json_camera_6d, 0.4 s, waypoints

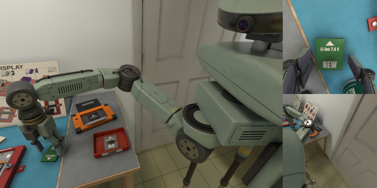R -356 211 528, -1 85 53, -100 -1 -1, 68. Base. Camera 495, 1 -85 -52
{"arm": {"position": [-0.356, 0.211, 0.528], "rotation": [0.005, 0.526, -0.850, -1.000, -0.008, -0.011], "gripper": 0.068}, "base": [0.000, 0.000, 0.000]}

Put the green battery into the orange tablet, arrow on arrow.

{"arm": {"position": [-0.356, 0.223, 0.535], "rotation": [0.007, 0.519, -0.854, -1.000, -0.004, -0.011], "gripper": 0.044}, "base": [0.000, 0.000, 0.001]}
